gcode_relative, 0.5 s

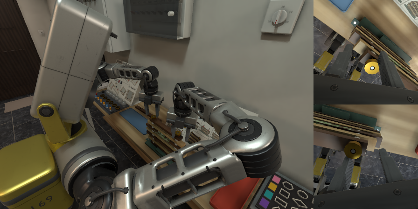R 397 -112 979, -1 2 -100, 47 -88 -2, 45. L 416 94 978, 1 -2 -100, 47 -88 2, 44. Base. Camera 22 -416 1425, 55 66 -52, 76 -65 -1

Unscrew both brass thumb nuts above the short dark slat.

T1 G91 G1 X20.7 Y-13.6 Z0.4 A-0.1 B0.0 C-1.1 S43.7
T2 G91 G1 X-20.9 Y14.6 Z0.5 A0.3 B-0.1 C-1.0 S43.6
